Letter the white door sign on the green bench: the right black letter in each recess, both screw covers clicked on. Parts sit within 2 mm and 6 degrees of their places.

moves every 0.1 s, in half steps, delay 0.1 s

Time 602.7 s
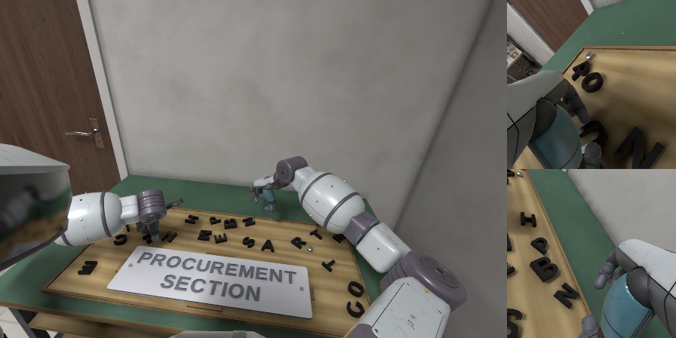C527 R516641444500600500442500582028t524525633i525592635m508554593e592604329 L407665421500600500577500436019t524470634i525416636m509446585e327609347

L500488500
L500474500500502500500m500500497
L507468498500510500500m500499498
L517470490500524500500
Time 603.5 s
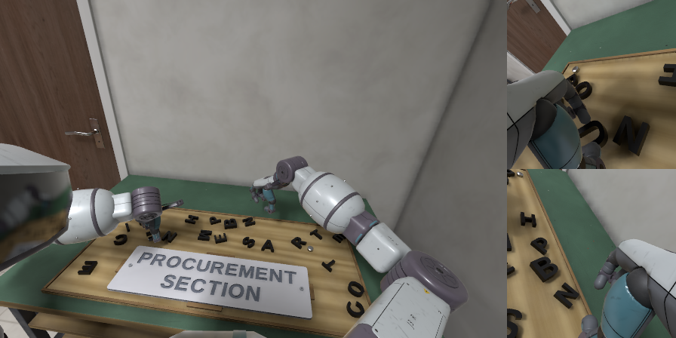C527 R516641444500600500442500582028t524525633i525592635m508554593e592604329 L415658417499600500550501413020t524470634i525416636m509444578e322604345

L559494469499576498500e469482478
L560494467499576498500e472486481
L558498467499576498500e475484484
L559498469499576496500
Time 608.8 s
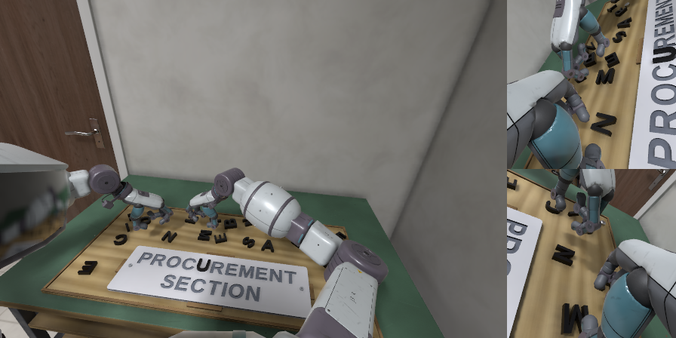C527 R451655427500600500411500545028t524525633i525592635m508554593e562617350 L408648422500600499417500445023t524472634i525412635m509446593e304586330

R394522471500478500500 L398478558502464501500e478484475
R407514477500480500500 L400476558502464501500
R432512482499484502500 L407480554501466502500
R458514488499490502500 L419484547501470502500
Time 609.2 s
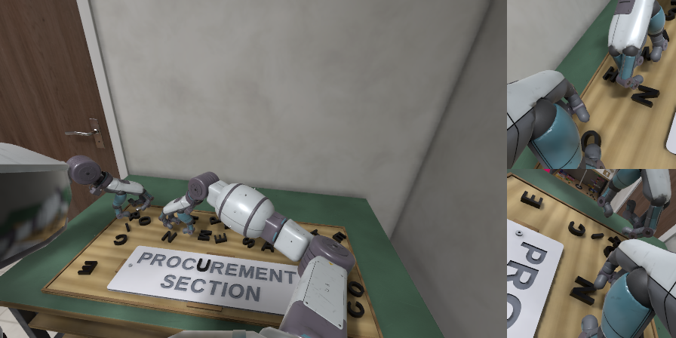C527 R430659422501600500405501530028t524525633i525592635m508554593e548620356 L387644435501600500434500425023t524472634i525412635m509446593e300584326

R483516495 L442486535501478502500
R494516498 L462490522501488502500
R500512500 L485496510500494500500
L495498503500498500500
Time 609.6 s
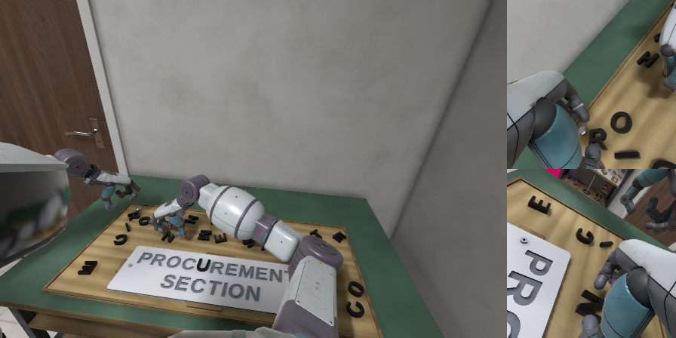C527 R426662421500600500404500528028t524525633i525592635m508554593e546622356 L376641442500600500445500417023t524472634i525412635m509446593e299583325

hold
hold
hold
R502504501
R501510502500498500500
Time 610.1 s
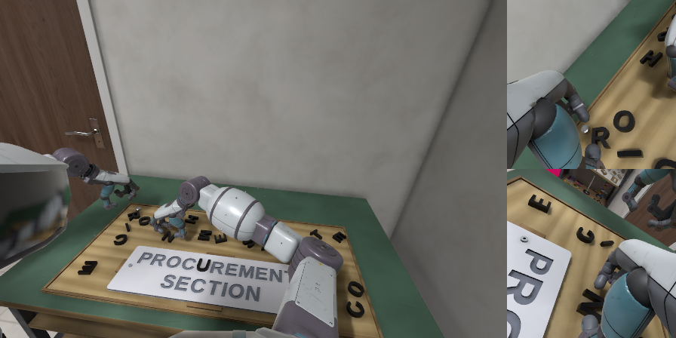C527 R426662421500600500404500528028t524525633i525592635m508554593e546622356 L376641442500600500445500416023t524472634i525412635m509446593e299583325

R499512502
R497512503
R496510505
R496510505
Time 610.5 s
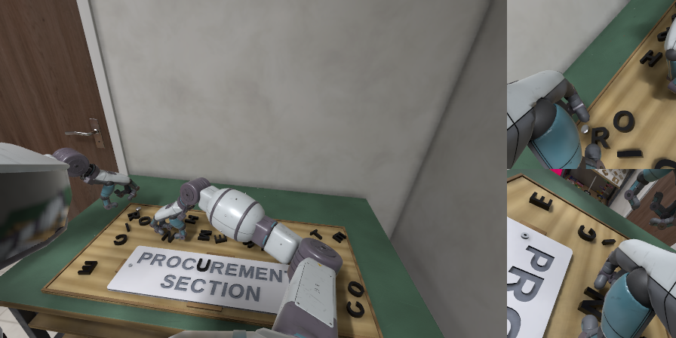C527 R426665421500600500404500527028t524525633i525592635m508554593e546623356 L376641442500600500445500416023t524472634i525412635m509446593e299583325

R496508505
R496510505
R496510505
R494510505
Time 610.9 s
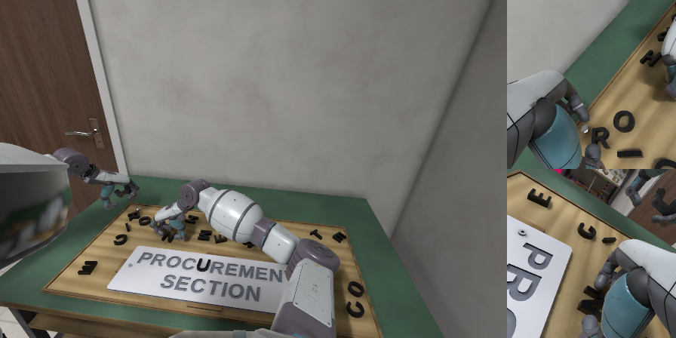C527 R425667422500600500404500527028t524525633i525592635m508554593e544624356 L376641442500600500445500416023t524472634i525412635m509446593e299583325

R494508505
R494508505
R496510505
R496510505
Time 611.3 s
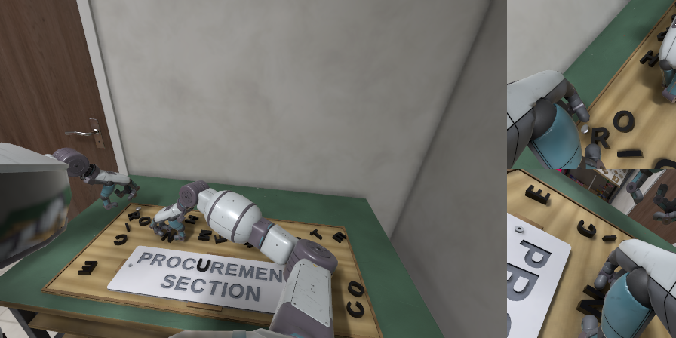C527 R424668423500600500404500527028t524525633i525592635m508554593e543625357 L376641442500600500445500416023t524472634i525412635m509446593e299583325

R496510505
R494510507
R500500500
hold
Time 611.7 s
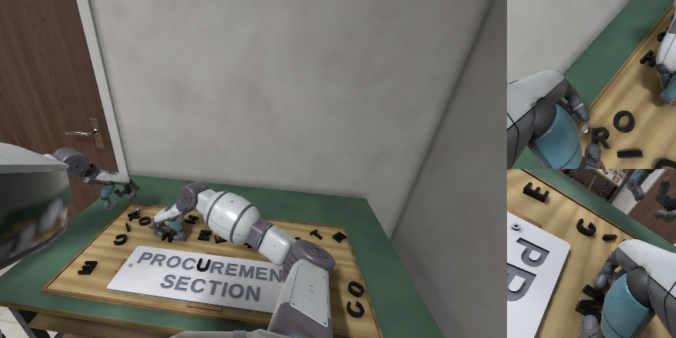C527 R423670424499600500404500527027t524525633i525590634m508554593e542625357 L376641441500600500445500416023t524472634i525412635m509446593e299583325

hold
hold
hold
Ri499501501
hold
